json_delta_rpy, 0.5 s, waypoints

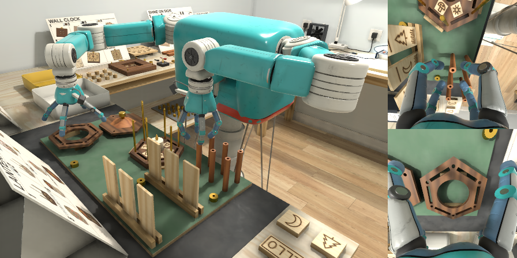R 531 -201 85, -1 0 -100, 72 -70 -1, 126, tips 0 -94 109, 94 0 110, 0 94 110, -94 0 110. L 354 182 138, 0 0 -100, -60 -80 0, 45, tips 0 29 123, 29 0 123, 0 -29 123, -29 0 123. Base. Camera 836 662 524, -61 -63 -48, -73 68 2

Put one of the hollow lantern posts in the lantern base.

{"right": {"position": {"x": -0.3, "y": 0.2, "z": 1.0}, "thumb": {"thumb_x": 0.0, "thumb_y": -0.1, "thumb_z": 0.2}, "index": {"index_x": 0.3, "index_y": 0.0, "index_z": -0.2}, "middle": {"middle_x": 0.0, "middle_y": 0.3, "middle_z": -0.2}, "ring": {"ring_x": -0.3, "ring_y": 0.0, "ring_z": -0.2}}, "left": {"position": {"x": -0.2, "y": 0.0, "z": 0.9}, "grip": 0.16, "thumb": {"thumb_x": 0.0, "thumb_y": -8.8, "thumb_z": -0.1}, "index": {"index_x": -9.5, "index_y": 0.0, "index_z": -0.1}, "middle": {"middle_x": 0.0, "middle_y": 9.5, "middle_z": -0.1}, "ring": {"ring_x": 8.3, "ring_y": 0.0, "ring_z": -0.1}}}
